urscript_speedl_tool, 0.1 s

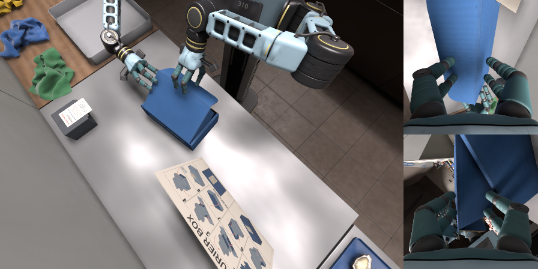R -193 621 413, 72 31 -62, 18 78 60, 51, tips 19 -34 131, 19 34 131, -19 33 131, -19 -35 131. L -63 561 366, -26 91 -33, -57 -42 -70, 52, tips 18 34 131, 19 -34 131, -19 -34 131, -19 34 131. Base. Camera 1577, -2 95 31, 100 2 0

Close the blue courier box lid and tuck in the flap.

speedl(in_tool([0.010, 0.008, -0.105, 0.00, 0.00, 0.00]), a=5) # right
rq_move(138) # right
set_thumb([0.000, 0.000, 0.000]) # right
set_index([0.000, 0.000, 0.000]) # right
set_middle([0.000, 0.000, 0.000]) # right
set_ring([0.000, 0.011, -0.004]) # right
speedl(in_tool([0.011, 0.012, 0.051, 0.43, -0.01, 0.04]), a=5) # left
rq_move(136) # left
set_thumb([0.000, 0.000, 0.000]) # left
set_index([0.000, 0.000, 0.000]) # left
set_middle([0.000, 0.000, 0.000]) # left
set_ring([0.000, 0.000, 0.000]) # left
set_base([0.000, 0.000, 0.00])
